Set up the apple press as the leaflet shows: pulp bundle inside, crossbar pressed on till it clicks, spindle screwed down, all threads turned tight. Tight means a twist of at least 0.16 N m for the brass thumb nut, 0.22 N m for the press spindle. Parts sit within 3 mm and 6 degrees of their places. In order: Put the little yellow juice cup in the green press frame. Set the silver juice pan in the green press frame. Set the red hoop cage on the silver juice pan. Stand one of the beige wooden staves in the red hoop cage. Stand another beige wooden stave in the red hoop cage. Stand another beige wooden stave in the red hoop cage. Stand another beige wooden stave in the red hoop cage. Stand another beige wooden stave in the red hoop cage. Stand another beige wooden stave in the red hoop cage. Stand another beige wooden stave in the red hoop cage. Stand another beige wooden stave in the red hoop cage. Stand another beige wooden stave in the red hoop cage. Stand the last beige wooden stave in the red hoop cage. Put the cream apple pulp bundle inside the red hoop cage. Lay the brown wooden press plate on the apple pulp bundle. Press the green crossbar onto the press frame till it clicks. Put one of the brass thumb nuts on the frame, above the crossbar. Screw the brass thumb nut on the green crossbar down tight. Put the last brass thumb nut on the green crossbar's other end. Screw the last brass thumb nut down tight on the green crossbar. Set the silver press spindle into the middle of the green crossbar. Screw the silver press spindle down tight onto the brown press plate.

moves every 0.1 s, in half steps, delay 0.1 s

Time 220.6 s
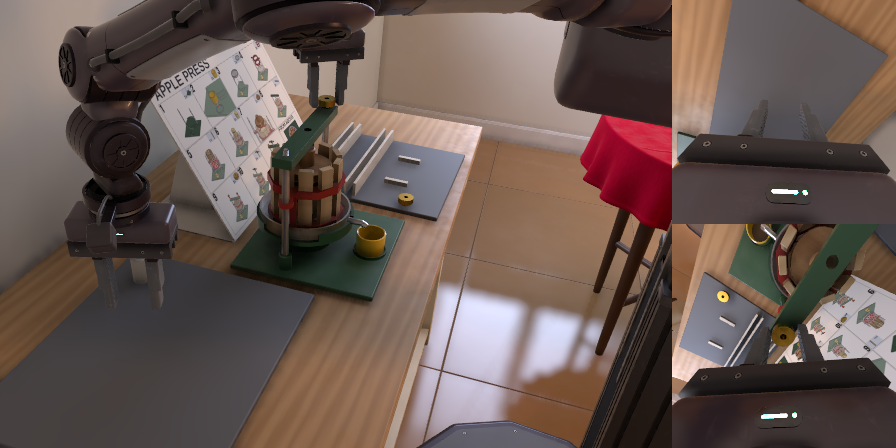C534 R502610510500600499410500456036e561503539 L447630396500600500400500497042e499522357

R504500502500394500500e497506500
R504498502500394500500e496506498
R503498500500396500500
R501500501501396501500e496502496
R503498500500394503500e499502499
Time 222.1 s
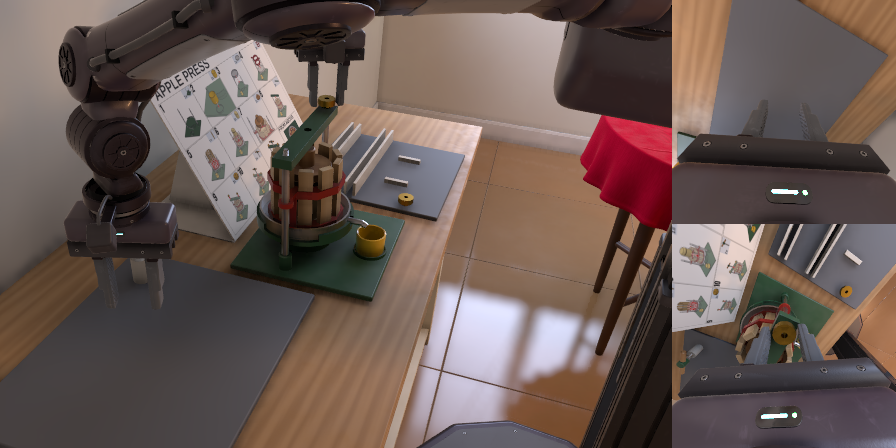C534 R502610510500600500595501530036e561500537 L447629396500600500400500497042e499522356

R503500503500498500500
R501498501500500500487
R503498500
hold
hold
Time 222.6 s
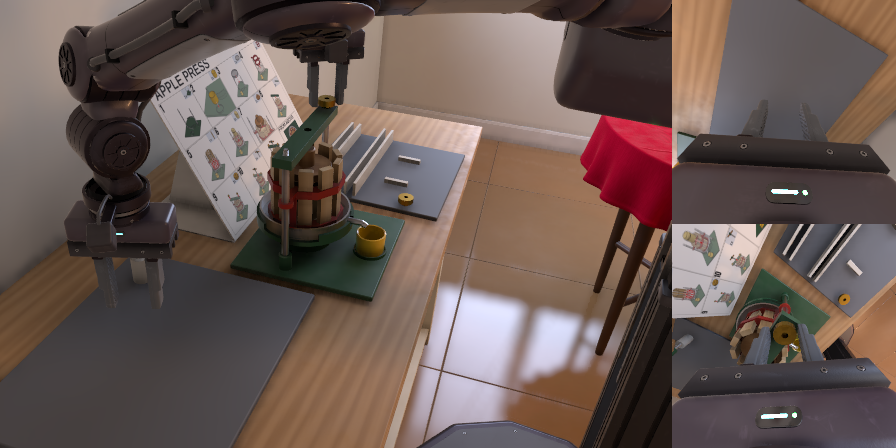C534 R502610510500600499593501536034e561500537 L447629396500600500400500497042e499522356

hold
hold
R503498500500518500493
R503498500500558500504
R503498500500592500500
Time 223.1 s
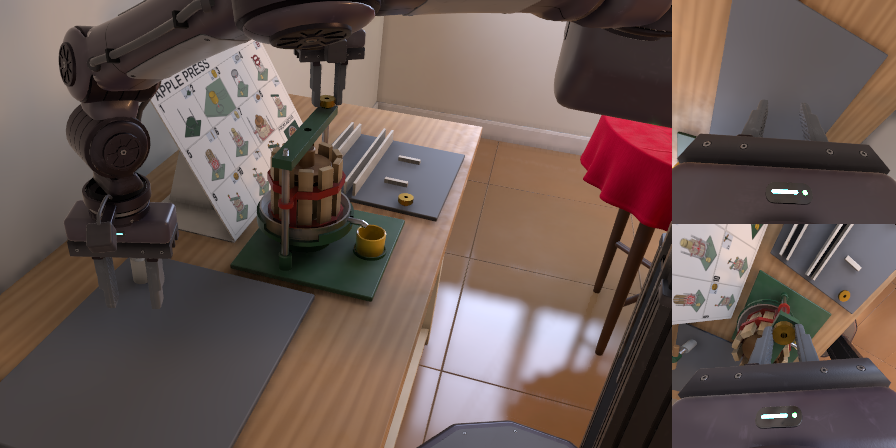C534 R502610510500600500597500525029e561500537 L447629396500600500400500497042e499522356

R503498500500604500500
R503498500499604501500
R503498500499604501500
R503498500499606499500
R503498500499606499500e498522504
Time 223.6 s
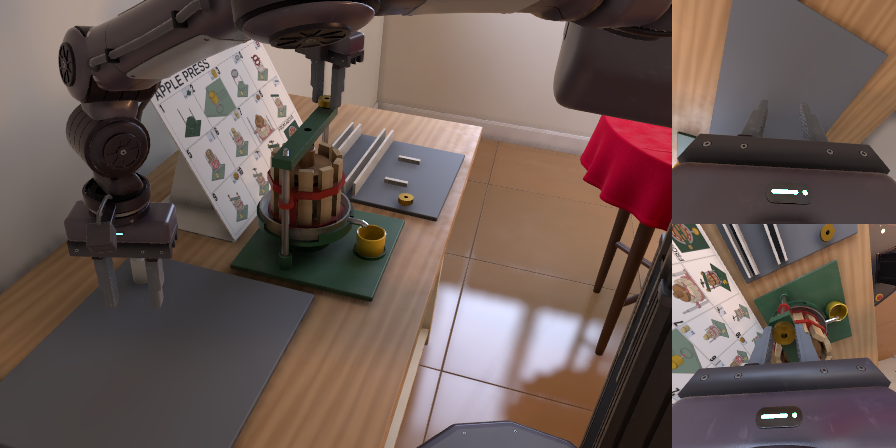C534 R502610510500600500574500432029e562507542 L447629396500600500400500497042e499522356

R503498500499606501500
R503498500499606501500
R503498500499604499500
R503500500499604499500e496520501
R503500500499606501500e497500497
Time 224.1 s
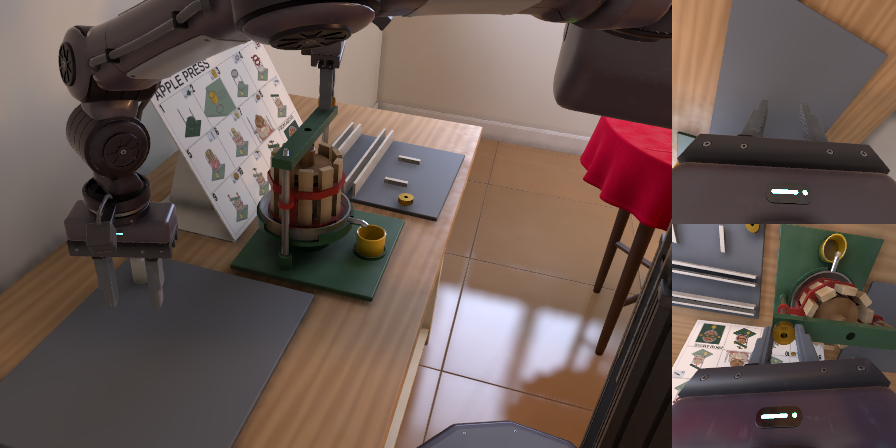C534 R502610511500600500481500402029e563514544 L447629396500600500400500497042e499522356

R503500500500606500500
R501498499500604500500e496500496
R501498499499604501500
R501498499500606500500e494502497
R501498499499606499500e494502497
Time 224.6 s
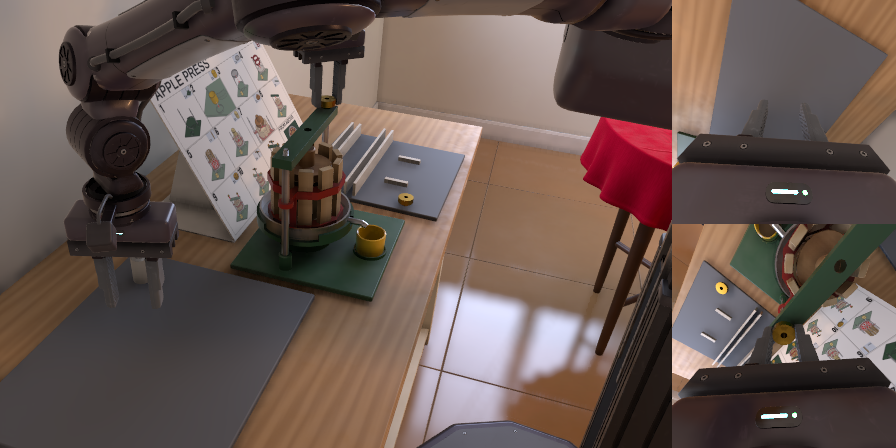C534 R502610511500600500407500464029e563515544 L447629396500600500400500497042e499522356

R501498499499604501500e496496496
R501498499499604501500e496502496
R501498499499606499500e496500496
R501498499500606500500e496500496
R501498499500606500500e496498496
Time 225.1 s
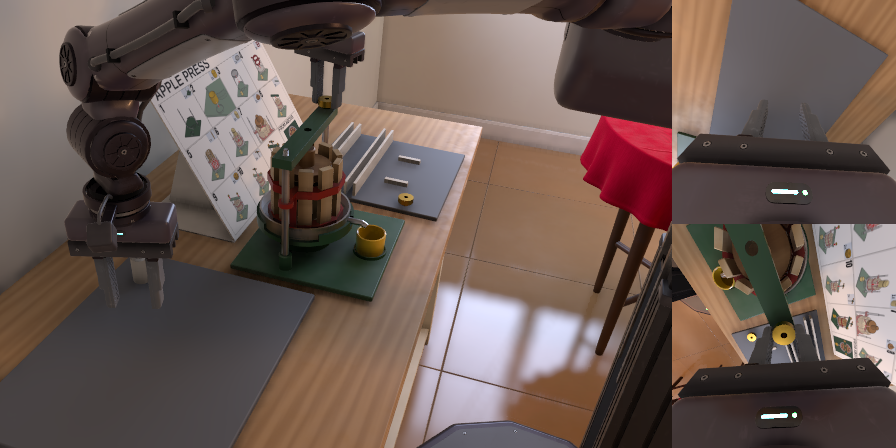C534 R502610511500600500421500561029e563514544 L447629396500600500400500497042e499522356

R501498499499606501500e497504500
R501498499499604501500e497510500
R501498499497604500500e496500496
R501498499497606500500
R501498499500606500500
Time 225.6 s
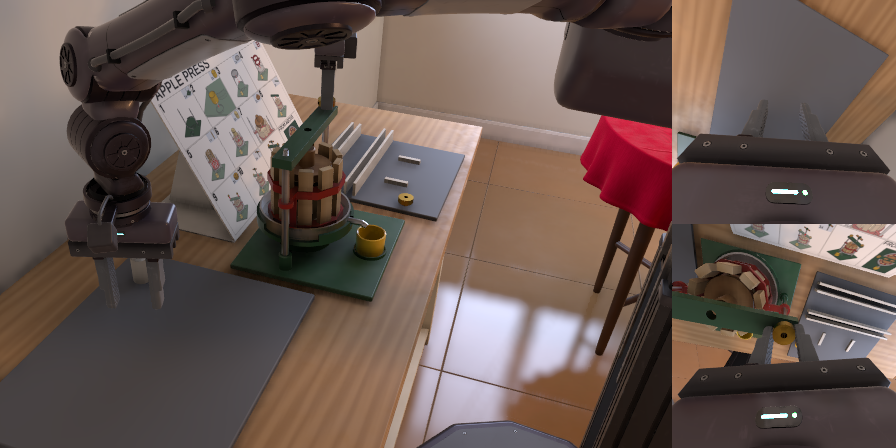C534 R502610511500600500510500600029e563514544 L447629396500600500400500497042e499522356

R501498499500588500500e496514498
R501498499499546501500
R501498499499514501500
hold
hold
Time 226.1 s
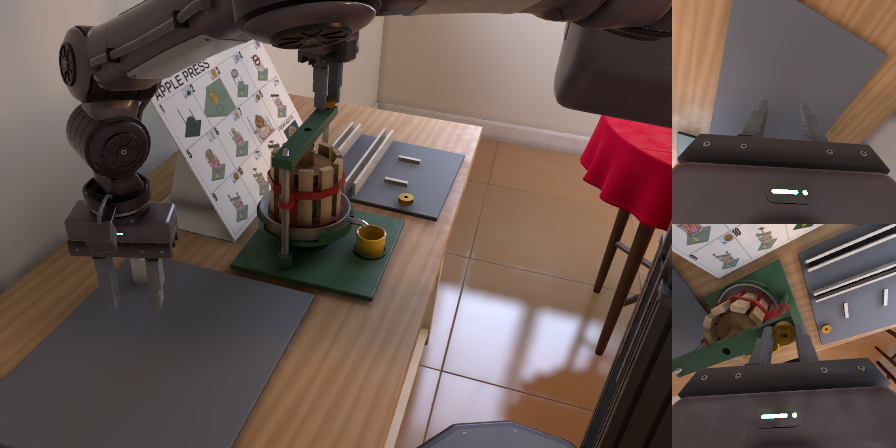C534 R502610510500600500558500582029e563517545 L447629396500600500400500497042e499522356

R501498499499500501510
R501498499499500501508
hold
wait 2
R504500502500498500500
R504500502500482500500
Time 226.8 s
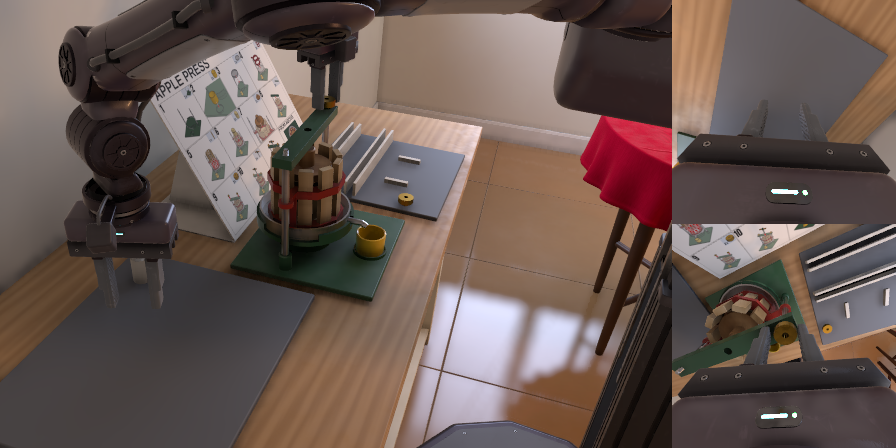C534 R502610510500600500558501582037e563517545 L447629396500600500400500497042e499522356

R504500502500442500500
R504498502500410500500
R504498502500398500500e493478490
R503498500501396501500
R503498500501396501500
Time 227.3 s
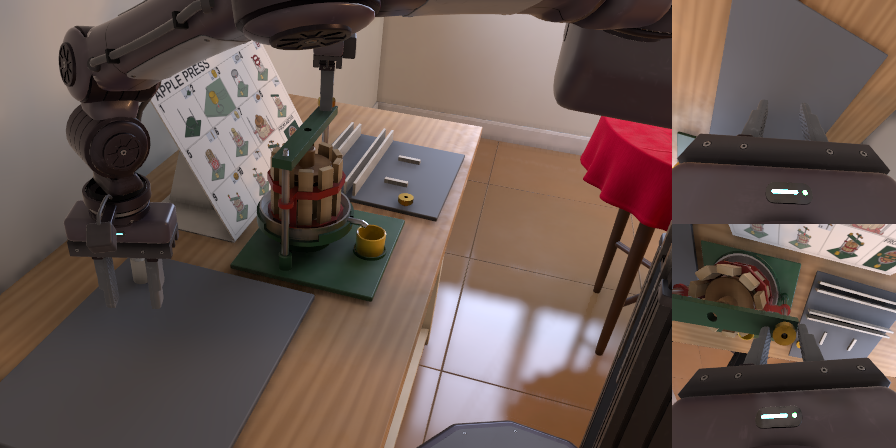C534 R502610510500600500491500600037e563514544 L447629396500600500400500497042e499522356

R501498501500398500500e492480488
R503498500500396500500
R504500502500396500500e492476486
R504500502500396500500
R501498501500396503500
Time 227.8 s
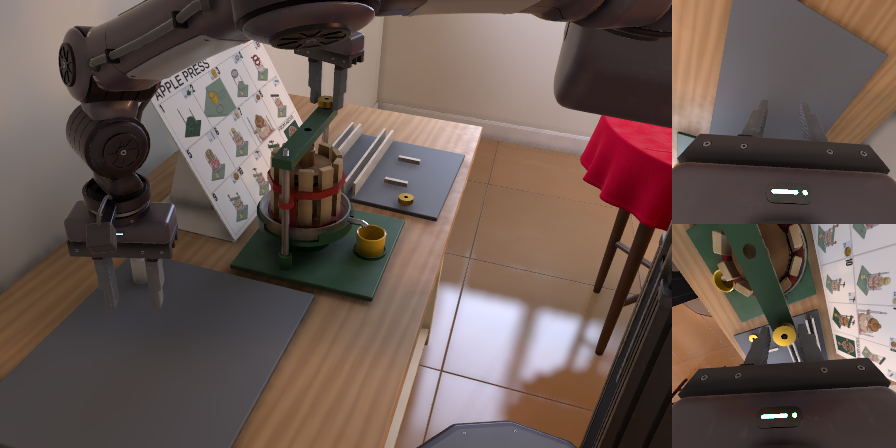C534 R502610510500600500412500547037e562507541 L447629396500600500400500497042e499522356

R503498500500396503500
R504498502500398500500e495498494
R504498502500398500500e496508498
R503500500500396500500e497508500
R501500501501396501500
